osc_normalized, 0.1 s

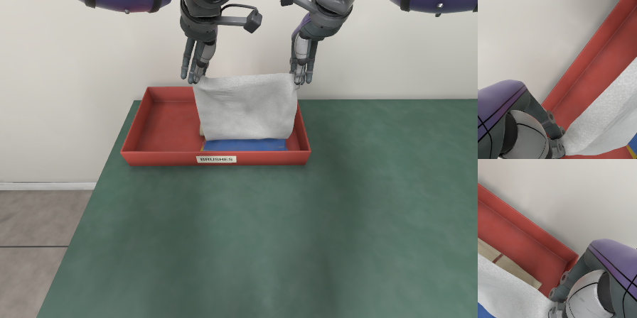R 565 -132 274, -21 0 -98, 98 1 -21, 0, tips 13 47 123, 22 53 126, 2 50 126, -12 47 122. L 564 97 274, -20 36 -91, -98 -1 21, 0, tips 15 -51 122, 23 -54 127, 5 -44 124, -13 -47 121. Base. Head 0 54. Camera 140 0 550, 59 0 -81, 0 -100 0

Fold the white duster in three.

[-0.035, 0.000, -0.032, 0.000, 0.043, 0.000, 0.99, 0.000, 0.000, 0.000, 0.000, 0.000, 0.000, 0.000, 0.000, 0.000, 0.000, 0.000, 0.000, -0.034, 0.001, -0.033, -0.001, 0.043, -0.001, 1.00, 0.000, 0.000, 0.000, 0.000, 0.000, 0.000, 0.000, 0.000, 0.000, 0.000, 0.000, 0.000, 0.000, 0.000, 0.000, 0.000, 0.000]
